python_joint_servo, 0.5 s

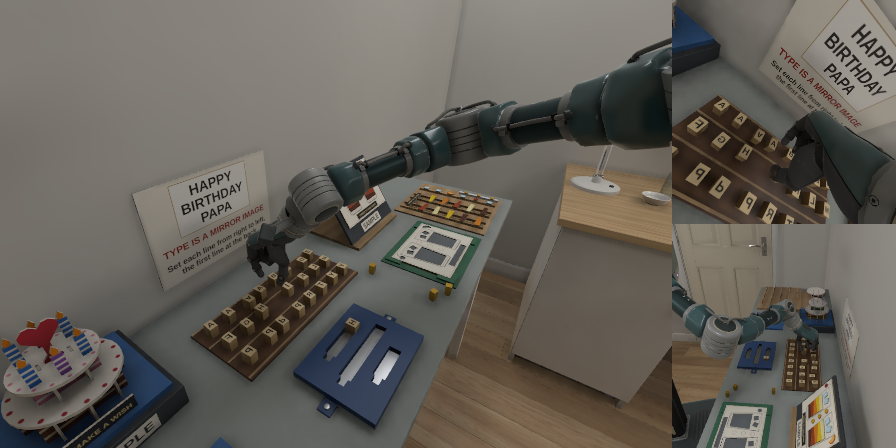R joints 59 47 -78 94 33 -65 72, 611 -194 871, 0 0 -100, 97 -24 0, 21, tips 15 22 124, 15 72 125, 6 43 74, -10 40 66, -21 39 60. Torso joints 750. Base. Camera 344 265 1284, 24 -84 -49, -96 -28 1
arm.servo_j([1.036, 0.812, -1.369, 1.643, 0.570, -1.142, 1.257])
arm.gripper.move(0.021)
arm.move_thumb(0.015, 0.022, 0.124)
arm.move_index(0.015, 0.072, 0.125)
arm.move_middle(0.006, 0.043, 0.074)
arm.move_ring(-0.010, 0.040, 0.066)
arm.move_little(-0.021, 0.039, 0.060)
torso.move(0.750)
base.move(0.000, 0.000, 0.000)

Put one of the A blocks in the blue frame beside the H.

arm.servo_j([1.041, 0.756, -1.376, 1.504, 0.581, -1.067, 1.208])
arm.move_index(0.015, 0.071, 0.125)
arm.move_middle(0.006, 0.044, 0.074)
arm.move_ring(-0.010, 0.040, 0.065)
arm.move_little(-0.022, 0.040, 0.059)
